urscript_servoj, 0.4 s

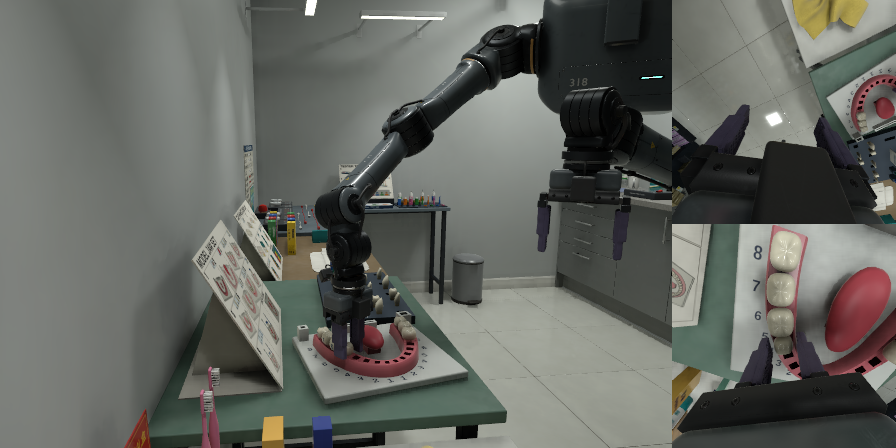R joints 48 32 -65 32 -59 -17 3, 517 -422 56, 0 0 -100, -96 28 0, 35. L joints 23 -10 -37 91 15 -115 24, 462 -33 299, 0 0 -100, 0 -100 0, 94. Torso joints 679. Base. Camera 1256 -13 467, -85 -50 -18, -51 86 -1
servoj([0.8297, 0.5578, -1.1286, 0.5545, -1.0297, -0.3043, 0.0538]) # right
rq_move(159) # right
servoj([0.3952, -0.1702, -0.6511, 1.5824, 0.2591, -2.0105, 0.4266]) # left
rq_move(0) # left
set_torso([0.679])
set_base([0.000, 0.000, 0.0000])

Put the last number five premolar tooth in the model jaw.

servoj([0.8183, 0.6944, -1.0882, 0.8370, -1.1415, -0.3698, 0.1605]) # right
servoj([0.3941, -0.1689, -0.6513, 1.5841, 0.2591, -2.0112, 0.4266]) # left
